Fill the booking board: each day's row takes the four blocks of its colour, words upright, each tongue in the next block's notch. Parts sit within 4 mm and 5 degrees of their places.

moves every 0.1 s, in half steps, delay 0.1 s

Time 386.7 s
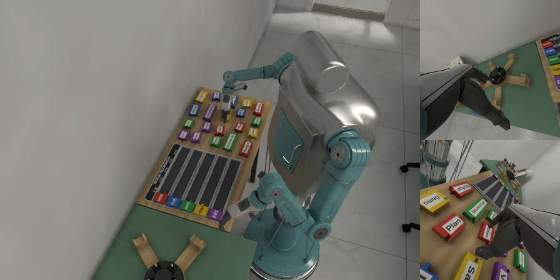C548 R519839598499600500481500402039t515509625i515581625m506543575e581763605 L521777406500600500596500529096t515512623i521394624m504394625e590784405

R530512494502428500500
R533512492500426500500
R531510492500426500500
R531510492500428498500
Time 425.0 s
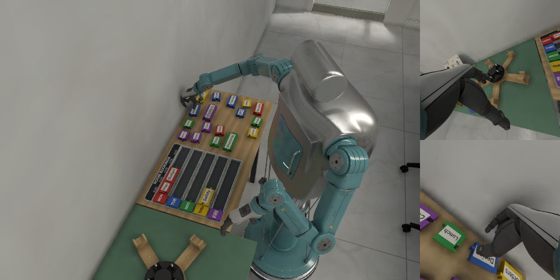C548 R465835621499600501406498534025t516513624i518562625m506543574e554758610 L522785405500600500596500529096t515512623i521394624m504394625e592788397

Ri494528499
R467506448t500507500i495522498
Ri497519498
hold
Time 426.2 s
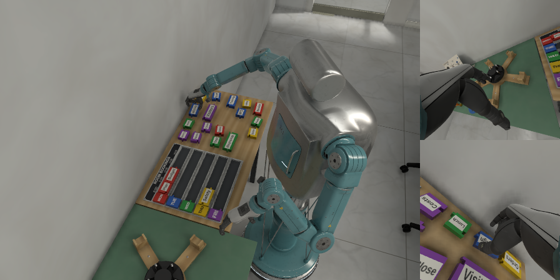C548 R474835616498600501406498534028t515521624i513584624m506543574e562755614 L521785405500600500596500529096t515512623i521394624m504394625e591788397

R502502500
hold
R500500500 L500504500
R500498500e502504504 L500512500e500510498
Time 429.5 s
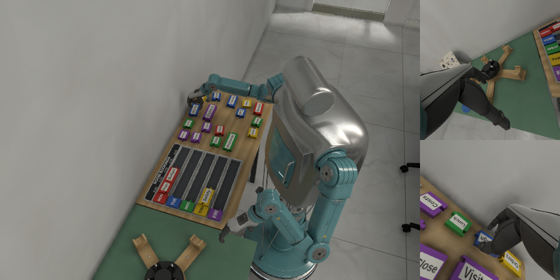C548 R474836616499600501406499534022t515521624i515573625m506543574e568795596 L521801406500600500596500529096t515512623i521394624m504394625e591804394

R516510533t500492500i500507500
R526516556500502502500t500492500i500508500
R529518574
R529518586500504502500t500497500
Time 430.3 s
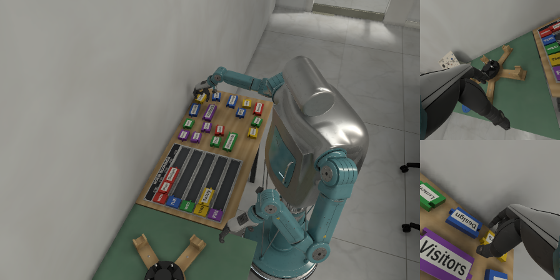C548 R482843646497600501407497537034t515513624i515581625m506543574e569789602 L521801406500600500596500529096t515512623i521394624m504394625e591804394

R499524572
R499520552
R498514532
R499508516
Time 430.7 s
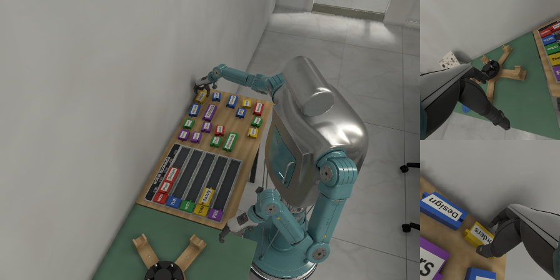C548 R482846657497600501407496538034t515513624i515581625m506543574e562786604 L521801406500600500596500529096t515512623i521394624m504394625e591804394

hold
R500502500500500502500
hold
hold
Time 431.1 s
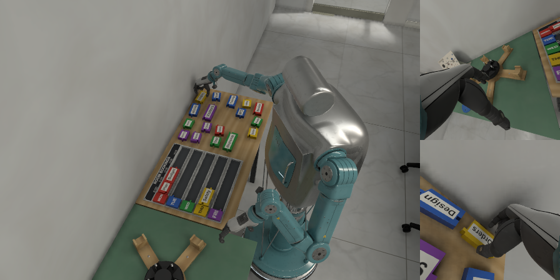C548 R482847658496600502407496538034t515513624i515581625m506543574e560785604 L521801406500600500596500529096t515512623i521394624m504394625e591804394

hold
hold
hold
R502500498
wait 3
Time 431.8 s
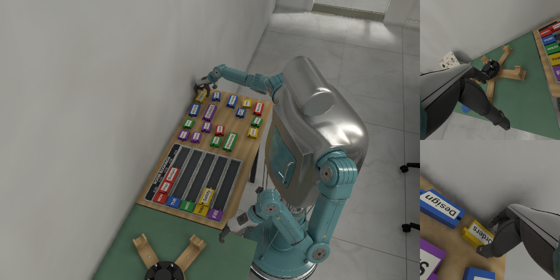C548 R482847658496600501408495538034t515513624i515581625m506543574e560786604 L521801406500600500596500529096t515512623i521394624m504394625e591804394

R498506500
R498512502500502498500
R498518502
R498520502
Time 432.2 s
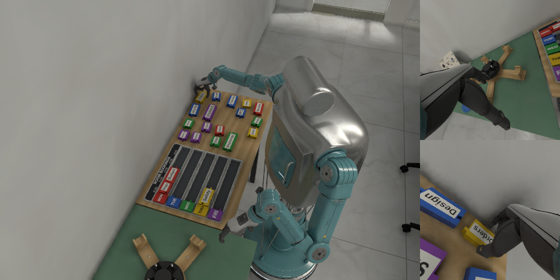C548 R482849658496600502408496538034t515513624i515581625m506543574e559786604 L521801406500600500596500529096t515512623i521394624m504394625e591804394

R498520500
R498516500
R500510500
hold
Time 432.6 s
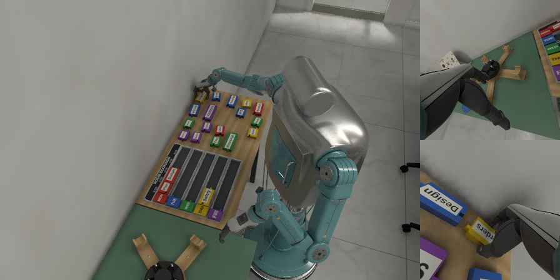C548 R482853658497600501408496539034t515513624i515581625m506543574e556786603 L521801406500600500596500529096t515512623i521394624m504394625e591804394

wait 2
Rt500506500i500495500
hold
Ri500495500
Rt500502500i500497500
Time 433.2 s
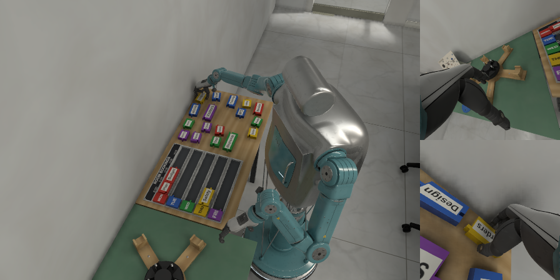C548 R482853658497600502408496539030t515516625i515578626m506543574e556786603 L521801406500600500596500529096t515512623i521394624m504394625e591804394

Rt501508499i501492499m500500498
Rt501514498i502486498m500500497
R500488500t501516497i502485497m500500497
R502466498t501516497i501484497m500500497
R503450490500494500500m500500497
R504452474502484500500m500500497
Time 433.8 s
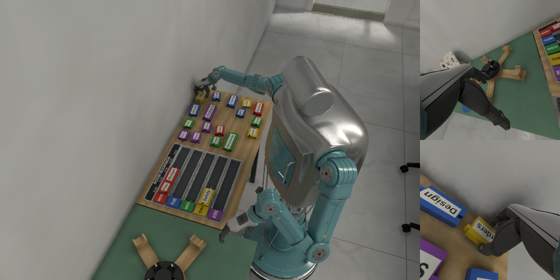C548 R482848658497600502408496538028t515517624i515577625m506543570e558786604 L521801406500600500596500529096t515512623i521394624m504394625e591804394

R506464444502468500500m500500497
R510474410500448498500
R511482388500434498500m500500497
R512492381500430498500
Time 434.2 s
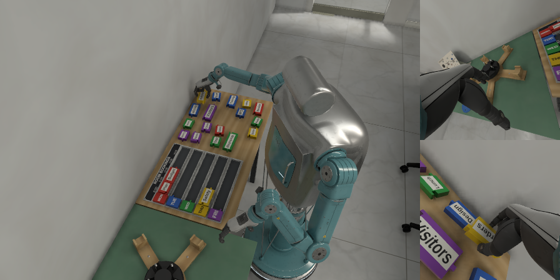C548 R484841641497600502400497505028t515517624i515577625m506543567e570786605 L521801406500600500596500529096t515512623i521394624m504394625e591804394

R514500379500428496500m500500497
R514502379500428496500
R512500379498428498500
R514500379498428498500m500501499
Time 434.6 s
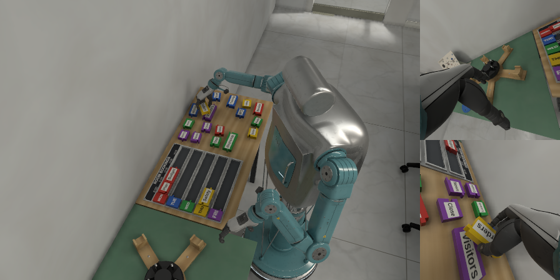C548 R486841619498600502408499461028t515517624i515577625m507544564e574787604 L521801406500600500596500529096t515512623i521394624m504394625e591804394

R514500379498428498500
R512500379498428496500
R512500379498428496500
R512500379498428498500
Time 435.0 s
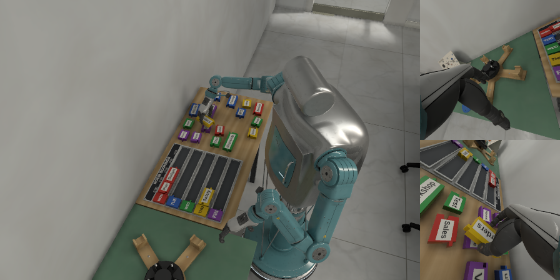C548 R489840594500600501439501421029t515517624i515577625m506544563e572787604 L521801406500600500596500529096t515512623i521394624m504394625e591804394

R512500379496428498500
R512500379496428498500
R512500379498428498500
R512500379498430498500
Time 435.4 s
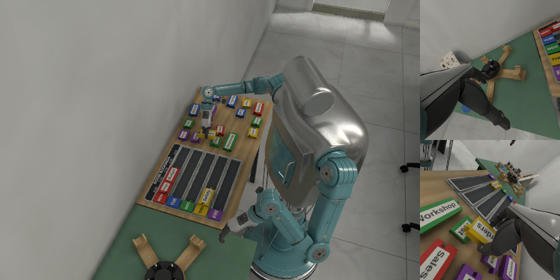C548 R492841568501600500487500401029t515517624i515577625m506544563e562787603 L521801406500600500596500529096t515512623i521394624m504394625e591804394

R512498381498430498500
R512498381496430500500
R512500381496430500500
R512500381496430498500
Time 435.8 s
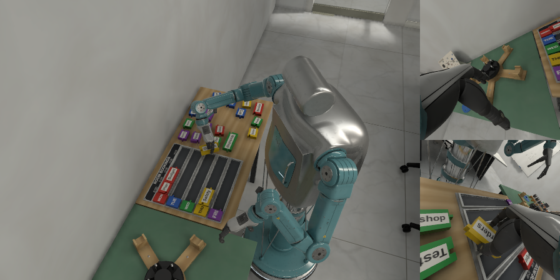C548 R495841540502600500543499410029t515517624i515577625m506544563e543792592 L521801406500600500596500529096t515512623i521394624m504394625e591804394

R512500381496430498500
R512502379496430498500e422512401
R514508383496432500500e424496405
R511512394498438500500e434488408
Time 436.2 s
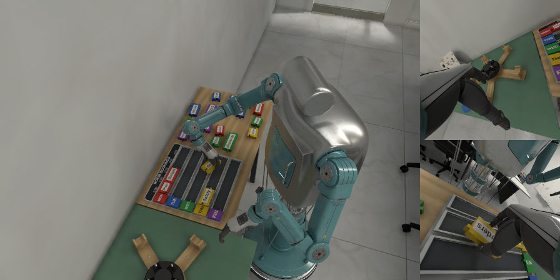C548 R497841517504600499578497438029t515517624i515577625m506544563e530795577 L521801406500600500596500529096t515512623i521394624m504394625e591804394

R509512416498450500500t500516497e451488419
R508508442498466500500e466488442
R504506466498482500500e480488469
hold
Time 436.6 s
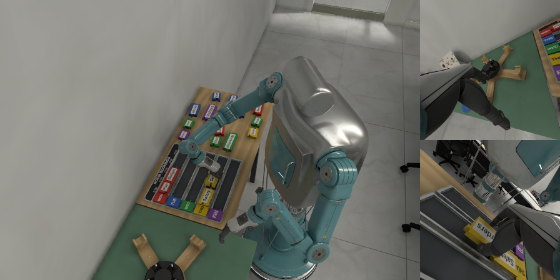C548 R499843502504600499594496466029t515517624i515577625m506544563e519792560 L521801405500600500596500529096t515512623i521394624m504394625e591804394

hold
R500500502500500500500
hold
hold
R500502504500500502500
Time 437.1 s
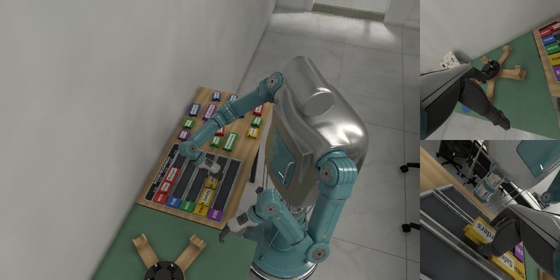C548 R499844501504600499594496467029t515517624i515577625m506544563e518791558 L521801406500600500596500529096t515512623i521394624m504394625e591804394

R500504506
R500508506500502502500
R500510502
R500512500
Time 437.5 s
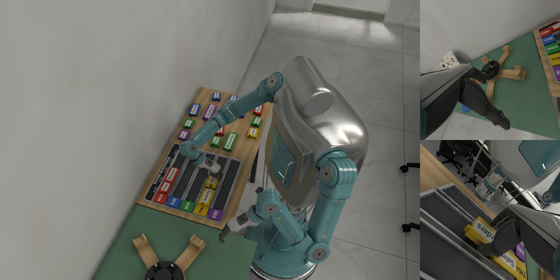C548 R499845502503600499594497467029t515517624i515577625m506544563e518792559 L521801406500600500596500529096t515512623i521394624m504394625e591804394

R500512500
R500512500
R500510500
R500510498
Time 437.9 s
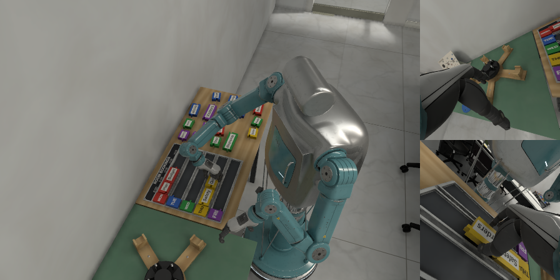C548 R499848502503600499594497467029t515517624i515577625m506544563e519792559 L521801406500600500596500529096t515512623i521394624m504394625e591804394

R498512498
R498512500
R500512500
R500510498
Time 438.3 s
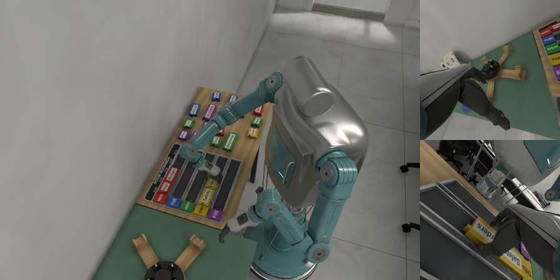C548 R498850502503600499594497467029t515517624i515577625m506544563e519793558 L521801406500600500596500529096t515512623i521394624m504394625e591804394

R500506498
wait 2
Rt500508499i501492499
R500502500t500499500i500499500
Ri500501500
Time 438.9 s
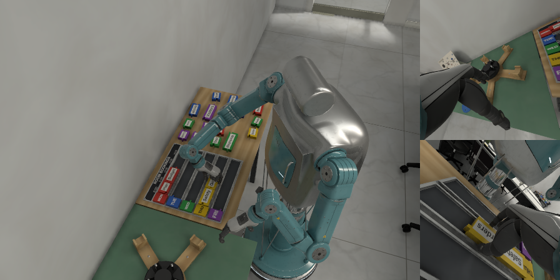C548 R498851501502600499594497467029t515517624i515577625m506544563e519793558 L521801406500600500596500529096t515512623i521394624m504394625e591804394

Rt500498500i500501500
Rt500498500i500502500
Rt500497500i500502500
Rt500497500i500502500
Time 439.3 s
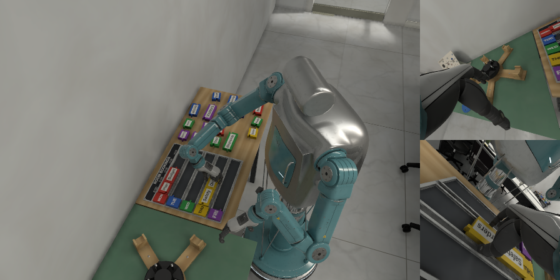C548 R498851501502600499594497467032t515516624i515579625m506544563e519793557 L521801406500600500596500529096t515512623i521394624m504394625e591804394

Rt500497500i500501500
R500496500
R500490500t500498500
R500488500m500500501
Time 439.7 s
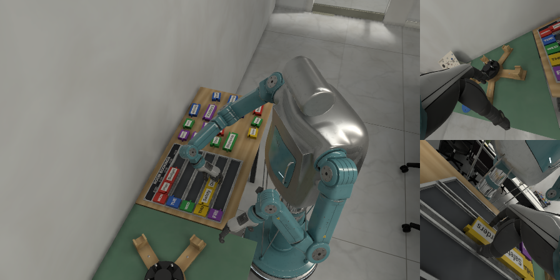C548 R498851501503600499594497467035t515513624i515581625m506544563e519793558 L521801406500600500596500529096t515512623i521394624m504394625e591804394

R500492500m500499505
Rt500501500m500500506
Rm500500506
Rm500500506
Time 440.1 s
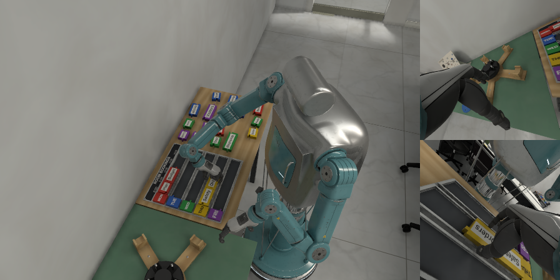C548 R499849501503600499594497467036t515512624i515581625m506544567e519792558 L521801406500600500596500529096t515512623i521394624m504394625e591804394

Rm500499505
R498490500e502492500 L500490500e500490498
R498476500m500500502e504478496 L500476500e502474498
R500460500e506464494 L500460500e502458498
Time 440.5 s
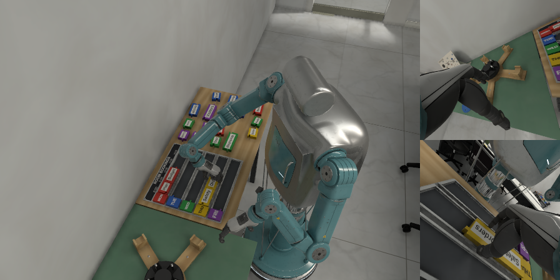C548 R498848501503600499594497467034t515513624i515581625m506543573e519792558 L521800406500600500596500529096t515512623i521394624m504394625e591804394

R502450500e508456497 L502448500e498452498
R502446500e506456496 L500446500e496450498
R500452500e506456496 L500452500e500452498
R500456500e506458496 L500456500e504454500
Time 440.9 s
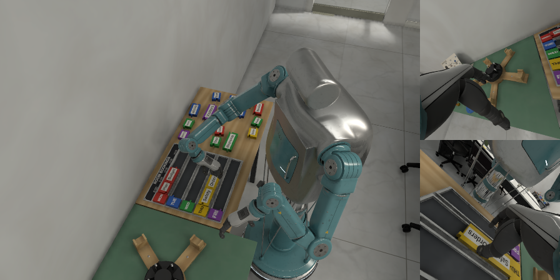C548 R498838501503600499594497467035t515513624i515581625m506543574e520783557 L521790406500600500596500529096t515512623i521394624m504394625e590794394

R500460500e506458494 L500458500e506456500
R500460500e506458494 L500460500e506456500
R500462500e506458494 L500462500e508456501
R500468500e507460492 L498470500e514458501
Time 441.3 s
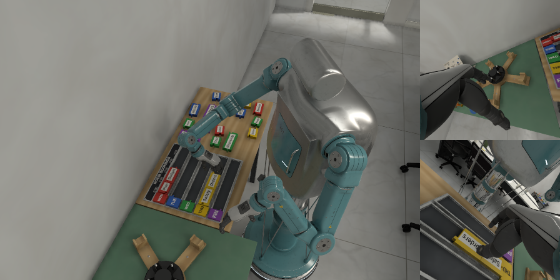C548 R498828501503600499594497467035t515513624i515581625m506543574e521772555 L521780406500600500596500529096t515512623i521394624m504394625e591782394

R500484500e507474492 L498484500e514472501
hold
hold
L500500500
